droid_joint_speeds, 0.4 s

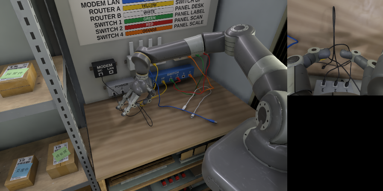R joints 45 82 77 97 -108 85 -63, 646 44 98, 4 6 -100, 3 100 6, 22, tips 0 -24 158, 30 124 158, 0 21 160, -30 125 157. Torso joints 881. Base. Camera 2 438 711, 68 -44 -59, -56 -82 -4

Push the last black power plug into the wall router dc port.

[-0.02, 0.11, -0.06, -0.04, -0.07, -0.06, 0.03, 0.85, 0.000, 0.000, 0.000, 0.000, 0.000, 0.000, 0.000, 0.000, 0.000, 0.000, 0.000, 0.000, 0.005, 0.000, 0.000, 0.000]
